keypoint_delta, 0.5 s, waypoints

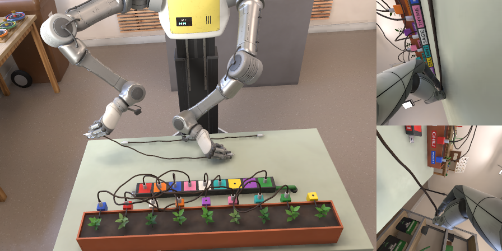R -426 822 938, -88 47 -1, 1 0 -100, 1, tips 16 38 135, 18 61 136, 7 49 67, -12 47 60. L 107 984 953, 89 45 3, -4 1 100, 0, tips 16 -37 136, 17 -60 137, 7 -48 74, -11 -44 66. Base. Camera 995, -4 65 76, 100 6 0

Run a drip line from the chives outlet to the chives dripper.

R502490495505509496504508505t506518495i503482493r500500500 L509490499492514497492514506t504466485i507534484m500500494r500499495 B500500500
